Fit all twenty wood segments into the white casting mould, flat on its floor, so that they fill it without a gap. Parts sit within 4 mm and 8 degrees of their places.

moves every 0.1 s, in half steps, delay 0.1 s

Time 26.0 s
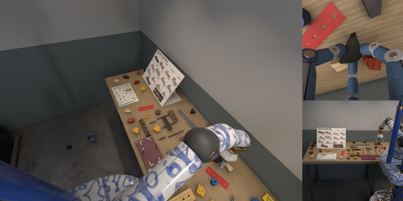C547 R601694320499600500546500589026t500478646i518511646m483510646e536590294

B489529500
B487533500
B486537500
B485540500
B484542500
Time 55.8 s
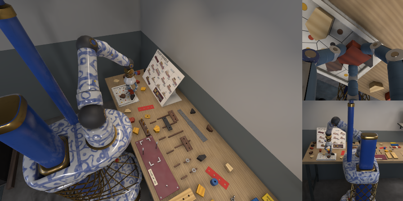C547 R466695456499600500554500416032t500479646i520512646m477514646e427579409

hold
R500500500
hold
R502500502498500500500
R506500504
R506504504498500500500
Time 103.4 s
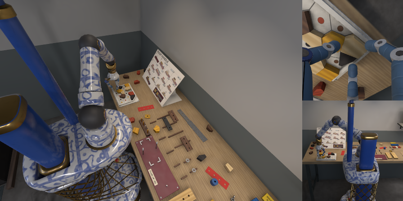C547 R432695469499600500441500581047t500469647i528516647m473516647e431577409

hold
B504499500
B508498500
B508497500
hold
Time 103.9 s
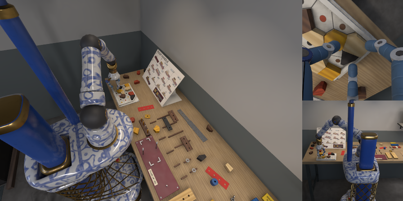C547 R435695469499600499441500581047t500469647i528516647m473516647e433577410

hold
hold
hold
hold
hold
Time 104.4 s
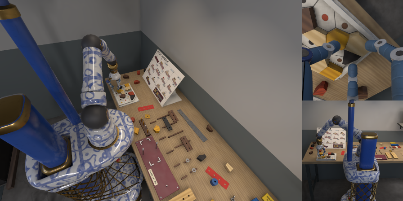C547 R435695469499600499441500581047t500469647i528516647m473516647e434577410

R514496492500504500500
R532492484500508500500
R558492470500516500500
R582496456500522500500
R600498444500528500500
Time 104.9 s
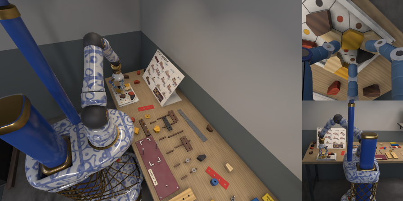C547 R444694464499600500448500586047t500469647i528516647m473516647e437574408

R606498440500530500500
R608500438498530500500
R608500436498530500500
R608500436498530500500e550486482
R606500436498530500500
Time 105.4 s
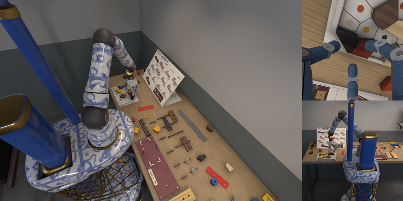C547 R472694448499600500474500597047t500469647i528516647m473516647e452567403

R606500436500530498500
R608500436500530498500
R608500434498532500500
R606500434498530500500
R606500434500530500500
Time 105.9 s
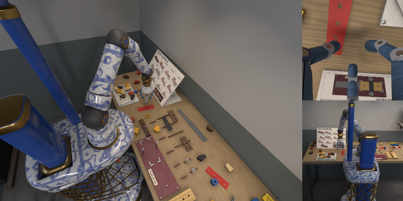C547 R501694431499600500502500600047t500469647i528516647m473516647e467565397

R608500436500530500500
R610500438500530498500e552514484
R608500438500530498500
R606498440500530500500
R610500440500530500500
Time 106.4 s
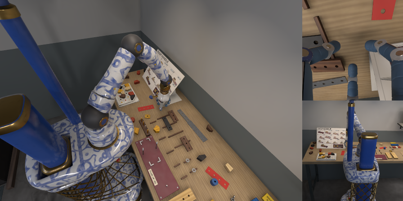C547 R530694414498600500530500595047t500469647i528516647m473516647e483568391

R612500442498530498500
R610500442498532498500
R610500444500532498500
R612500444502530498500
R612500448506530494500
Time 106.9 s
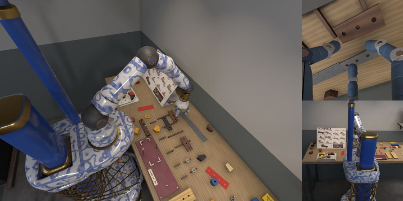C547 R563694397498600500559501581047t500469647i528516647m473516647e503580383

R612500450510530490500e554546466
R614500450512530488500
R614500454512530488500
R612500456510530486500
R604502462510528486500
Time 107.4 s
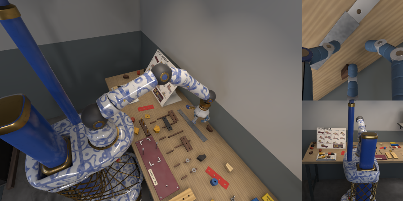C547 R594695384508599508579489560047t500469647i528516647m473516647e517595372

R582508474510522484500
R558514482508516484500
R530516492
R510514500502502496500
R502508502
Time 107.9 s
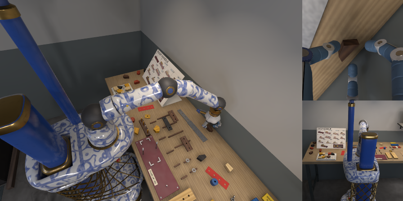C547 R608698380518598512584479549047t500469647i528516647m473516647e522604367

hold
hold
hold
R502512500
R504526500500502498500
R504526500
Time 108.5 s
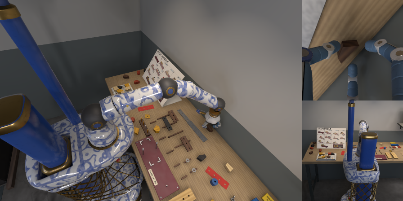C547 R608699380518598512584478549047t500469647i528516647m473516647e523605366

R502518500
R500508500
hold
hold
hold
Rt500505500i495497500m505497500
